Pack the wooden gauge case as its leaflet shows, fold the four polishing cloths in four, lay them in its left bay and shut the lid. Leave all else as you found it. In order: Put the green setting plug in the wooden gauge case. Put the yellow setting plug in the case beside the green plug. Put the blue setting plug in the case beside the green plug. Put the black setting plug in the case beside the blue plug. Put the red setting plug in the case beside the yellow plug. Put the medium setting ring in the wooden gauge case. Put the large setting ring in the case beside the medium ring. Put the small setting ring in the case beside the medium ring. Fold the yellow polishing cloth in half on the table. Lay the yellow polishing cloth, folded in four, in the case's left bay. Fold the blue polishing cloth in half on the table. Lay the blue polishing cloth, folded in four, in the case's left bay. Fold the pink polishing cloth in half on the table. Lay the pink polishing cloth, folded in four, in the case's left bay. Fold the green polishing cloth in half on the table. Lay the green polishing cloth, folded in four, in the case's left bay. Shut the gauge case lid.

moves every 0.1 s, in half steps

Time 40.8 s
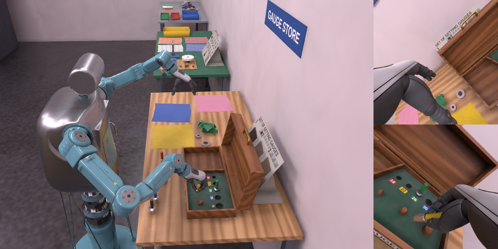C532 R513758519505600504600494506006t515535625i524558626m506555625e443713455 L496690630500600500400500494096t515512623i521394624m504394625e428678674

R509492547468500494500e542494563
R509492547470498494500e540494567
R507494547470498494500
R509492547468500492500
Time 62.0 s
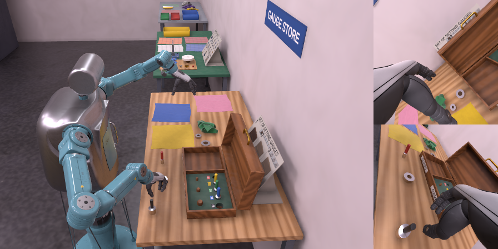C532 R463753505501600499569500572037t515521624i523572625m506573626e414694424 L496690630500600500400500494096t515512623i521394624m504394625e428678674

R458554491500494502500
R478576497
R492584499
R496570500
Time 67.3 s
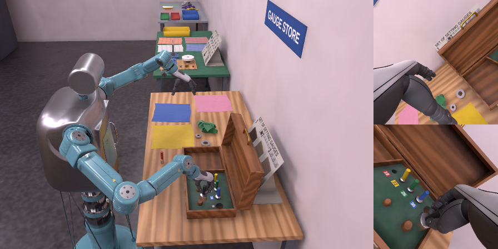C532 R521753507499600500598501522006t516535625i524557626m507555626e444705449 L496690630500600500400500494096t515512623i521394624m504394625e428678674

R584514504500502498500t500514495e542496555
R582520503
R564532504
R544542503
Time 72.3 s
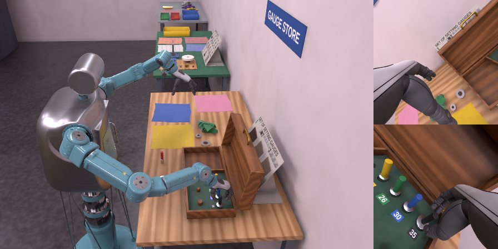C532 R539764508500600500598500522036t515521624i524573625m507572625e453708465 L496690630500600500400500494096t515512623i521394624m504394625e428678674

R491442507
R496470504
R498496502500500502500
hold
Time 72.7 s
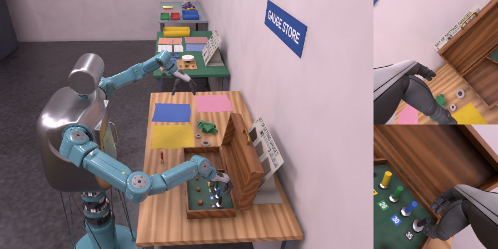C532 R537756508500600500598500521036t515521624i524573625m507572625e453705463 L496690630500600500400500494096t515512623i521394624m504394625e428678674

hold
R475488516500496500500t500498500i500502500m499502500
R448478535500494500500
R429478545500492500500
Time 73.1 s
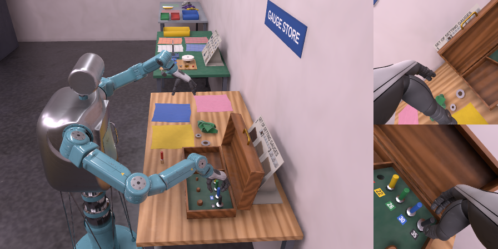C532 R532754512500600500597500524039t515520624i524574625m506573625e451705461 L496690630500600500400500494096t515512623i521394624m504394625e428678674

R425486549500490500500m500501500
R426490555500490500500e491502485
R430492561500492502500
R435494566500492502500
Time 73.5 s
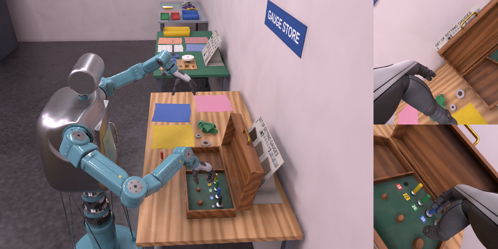C532 R517751523500600500595500530040t515519624i524574625m506574625e449706458 L496690630500600500400500494096t515512623i521394624m504394625e428678674

R441498572500492502500
R445500576502492502500
R445500578502492500500
R445500576500492500500
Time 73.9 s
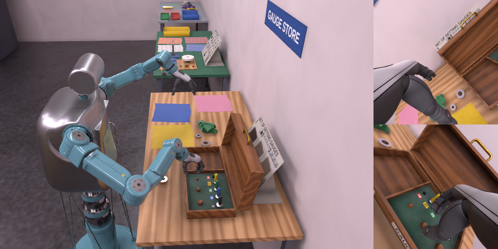C532 R505751539500600500594500535040t515519624i524574625m506574625e451710464 L496690630500600500400500494096t515512623i521394624m504394625e428678674

R445500576500492500500e515508545
R447500579500492500500
R447500577500490500500
R445500578500490502500
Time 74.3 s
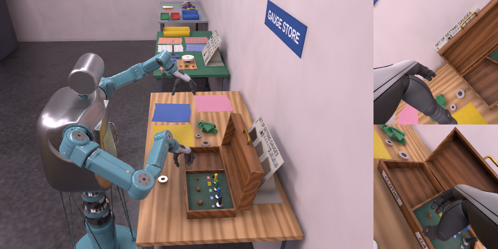C532 R495751553500600500592500540040t515519624i524574625m506574625e454712474 L496690630500600500400500494096t515512623i521394624m504394625e428678674

R445500576500492502500
R447500577500492500500
R447500577500492500500
R445500576500492500500e504504566
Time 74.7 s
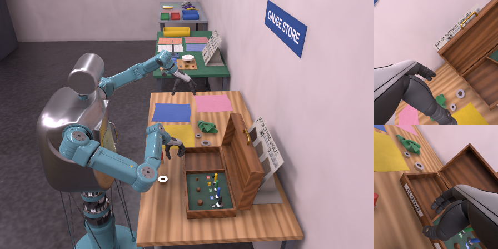C532 R482751571500600500589501546040t515519624i524574625m506574625e455715488 L496690630500600500400500494096t515512623i521394624m504394625e428678674

R445498578502492500500e501500568
R445500578500492500500
R445504576500492500500
R451516567500494500500e490502561
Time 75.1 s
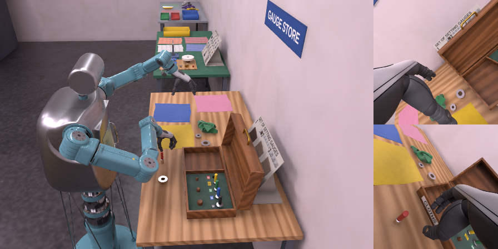C532 R470751588500600500586501551040t515519624i524574625m506574625e455715503 L496690630500600500400500494096t515512623i521394624m504394625e428678674

R462528552500494500500e497492544
R478534531e498494524
R489532513
R496518504502500500500
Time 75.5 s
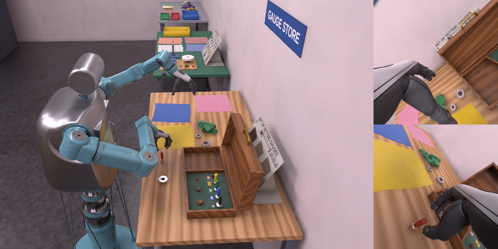C532 R465758595500600499584501553040t515519624i524574625m506574625e454715509 L496690630500600500400500494096t515512623i521394624m504394625e428678674

R498506500
hold
hold
hold
R500510500
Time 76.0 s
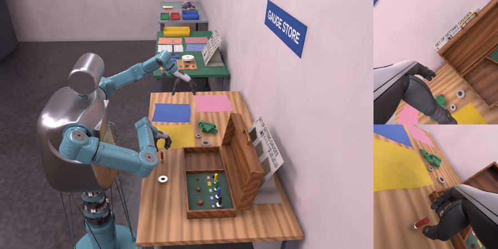C532 R465758596500600500584500554040t515519624i524574625m506574625e453715509 L496690630500600500400500494096t515512623i521394624m504394625e428678674

R500522500
R500534500
R500542500
R500546498
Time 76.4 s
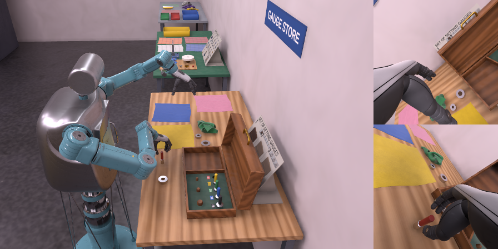C532 R465765596499600500584500554040t515519624i524574625m506574625e452718509 L496690630500600500400500494096t515512623i521394624m504394625e428678674

R500542500
R500534500
R500522500
hold
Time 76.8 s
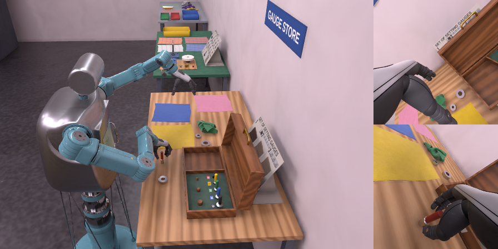C532 R465772595500600500584500554040t515519624i524574625m506574625e450721509 L496690630500600500400500494096t515512623i521394624m504394625e428678674

hold
R500500500
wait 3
Rt500502500i500497500m500497500
R500498502500500498500t500504500i500495500m500495500
Ri500495500
Rt500504500i500495500m500495500
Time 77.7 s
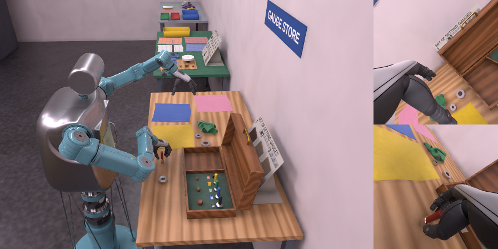C532 R465772596500600500584500554033t515522624i524570625m506570625e449722509 L496690630500600500400500494096t515512623i521394624m504394625e428678674

Rt500503500i500495500m500495500
Rt500503500i500495500m500495500
Rt500503500i500495500m500495500
Rt500503500i500495500m500495500
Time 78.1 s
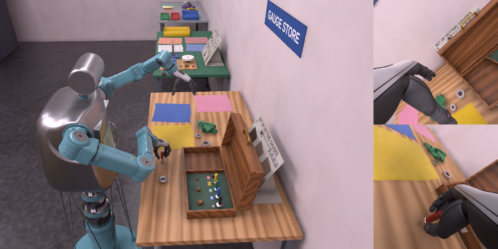C532 R465772596500600500584500554024t515525624i524565625m506565625e449722509 L496690630500600500400500494096t515512623i521394624m504394625e428678674

Rt500503500i500495500m500495500
Rt500503500i500495500m500495500
Rt500504500i500495500m500495500
Ri500495500m500495500
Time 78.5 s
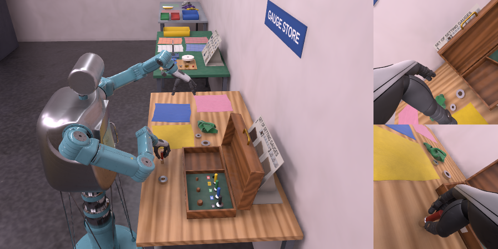C532 R465772596500600500584500554015t516529624i524559626m506559625e449722509 L496690630500600500400500494096t515512623i521394624m504394625e428678674

Rt500504500i500494500m500495500
Rt499504501i500494500m500495500
Rt499500500m500499499
Rt500505498i499498498m500498498
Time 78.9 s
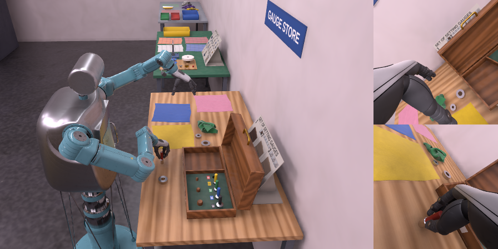C532 R465772596500600500584499554009t515530625i524554626m506555626e449721509 L496690630500600500400500494096t515512623i521394624m504394625e428678674

Rt501510496i499497497m500496497
Rt502514495i499496497m500495497
Rt501512496
Ri498495499m499494498
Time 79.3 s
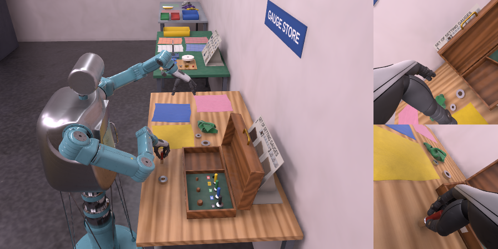C532 R465772596500600500584500554007t516533623i524554625m507555625e449722509 L496690630500600500400500494096t515512623i521394624m504394625e428678674

R500500500t501511497
Ri498494498m499493497
hold
hold
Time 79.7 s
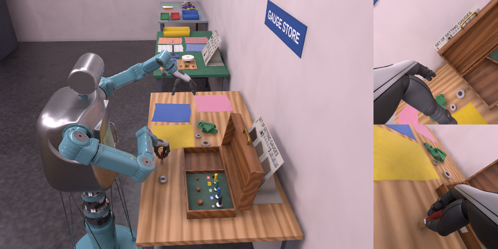C532 R465772596500600500584500554006t516533624i524554625m506554625e449722509 L496690630500600500400500494096t515512623i521394624m504394625e428678674

R500482500e510486501
R502460500
R506436498
R510426495498500502500
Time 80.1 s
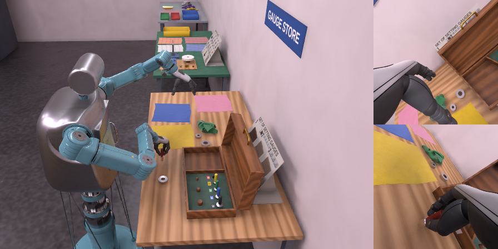C532 R465765596501600500584499554006t516533624i524554625m506554625e452718509 L496690630500600500400500494096t515512623i521394624m504394625e428678674

R521434487498504502500
R534450478500506502500
R548470465500510500500
R561486454500512500500e515484463
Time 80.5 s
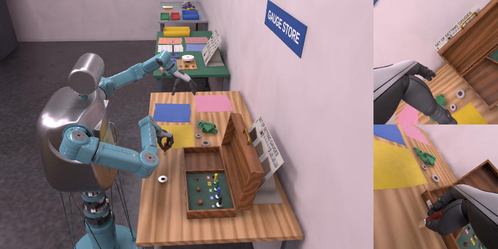C532 R472754591500600500587500550006t516533624i524554625m506554625e455713505 L496690630500600500400500494096t515512623i521394624m504394625e428678674

R568496448500514500500e513486459
R572496449500514500500e511488459
R570498449500514500500e509490462
R570498449500514500500
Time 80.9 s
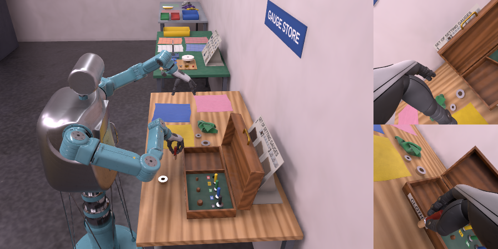C532 R486753580499600500591501541006t516533624i524554625m506554625e458711497 L496690630500600500400500494096t515512623i521394624m504394625e428678674

R570498447500514498500
R570496449500514498500t500511497m500495498
R570496449500516500500
R570498449500514500500
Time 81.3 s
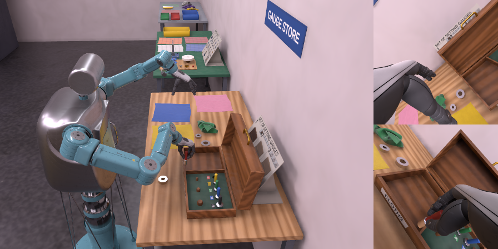C532 R501753569499600500595501531006t516533624i524554625m506554625e458709490 L496690630500600500400500494096t515512623i521394624m504394625e428678674

R571498451500514500500
R571500455498514500500
R575504465500510498500e506482502
R578508477500504498500
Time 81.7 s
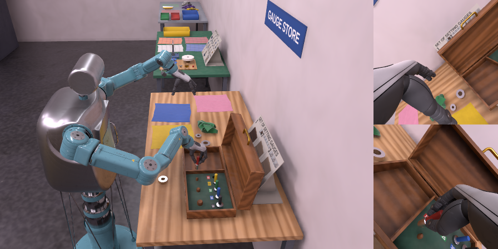C532 R516753560499600500597501522007t516533624i524554625m506555625e459706489 L496690630500600500400500494096t515512623i521394624m504394625e428678674

R583514486
R583522494
R568534499
R548542501
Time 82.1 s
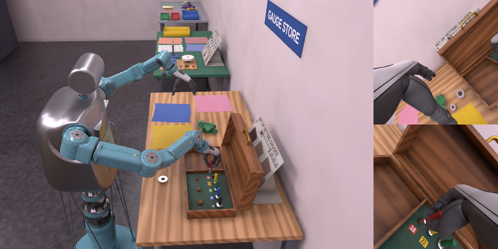C532 R533757558499600500598501522006t516533624i524554625m506555625e460704498 L496690630500600500400500494096t515512623i521394624m504394625e428678674

R524542500
R508534501
R502518500
R500506502
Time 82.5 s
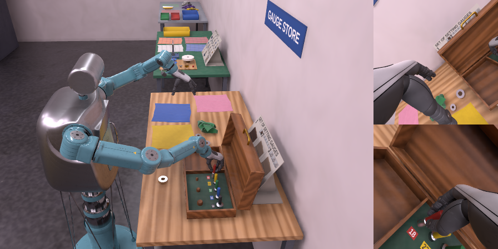C532 R536764557500600500598500522007t516533624i524554625m506555625e459706503 L496690630500600500400500494096t515512623i521394624m504394625e428678674

hold
hold
hold
R502500500
R504500502
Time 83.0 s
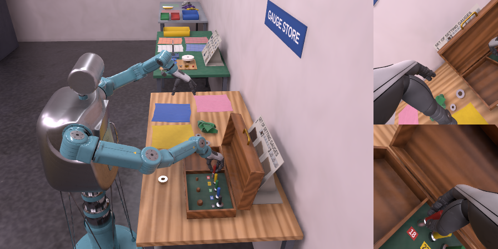C532 R536765557500600500598500522007t516533624i524554625m506555625e459706503 L496690630500600500400500494096t515512623i521394624m504394625e428678674

R506500502
R504502502
R502504500500502500500
R500506500
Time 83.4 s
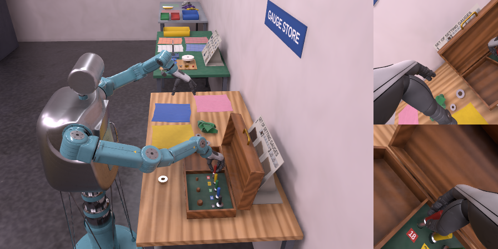C532 R537765558500600500598500521007t516533624i524554625m506555625e459705505 L496690630500600500400500494096t515512623i521394624m504394625e428678674

R498510500
R498512500
R500512500
R500510500t499511496i499495498m500494497
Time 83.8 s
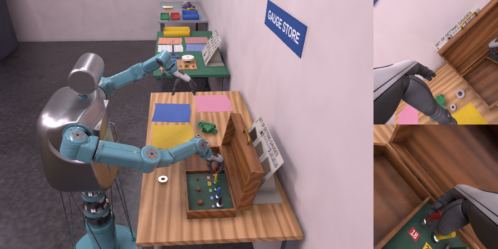C532 R537768558500600500598500521007t516533624i524554625m506555625e458706506 L496690630500600500400500494096t515512623i521394624m504394625e428678674

R500510500
R500510500
R500510500
R500510500
